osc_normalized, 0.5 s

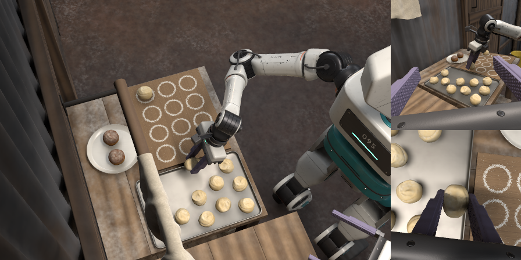R 501 -318 84, 37 -12 -92, -31 -95 0, 40. L 396 124 315, 38 -92 -13, -92 -38 6, 128. Base. Camera 918 190 1639, -28 -35 -89, -81 58 3

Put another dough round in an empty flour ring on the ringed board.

[-0.112, -0.329, -0.001, -0.002, 0.000, -0.090, 0.38, 0.000, 0.000, 0.000, 0.000, 0.000, 0.000, -1.00, 0.000, 0.000, 0.000]
